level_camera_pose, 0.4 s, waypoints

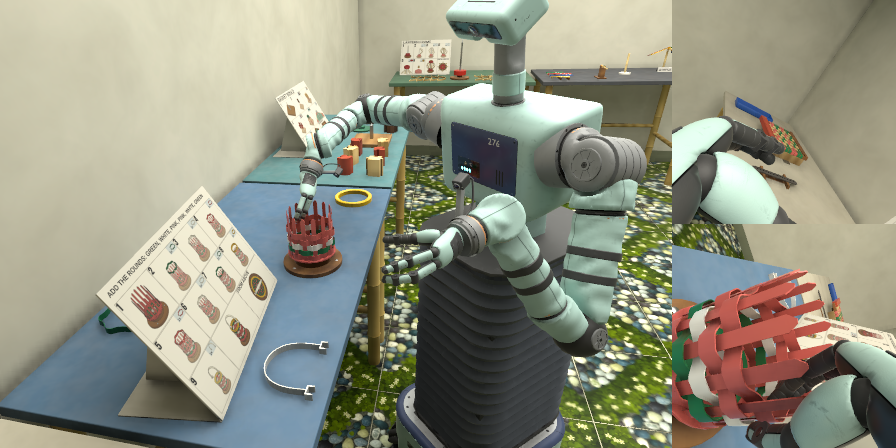R -121 523 1080, -38 92 -9, -1 -10 -99, 27, tips 19 24 105, 18 52 105, 3 73 105. L 62 346 566, -98 15 9, 10 3 99, 81, tips 13 10 103, 18 -89 104, 3 -89 105. Base. Camera 641, -2 46 89, 100 5 0
R470631520462592491499490401027t500500500i500500500m500500500 L516586391402515509510503599081t500500500i500500500m500500500 B500500500

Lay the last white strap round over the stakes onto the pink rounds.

R470628520461592491499490400026t499501500 L516586391401514509510503599081
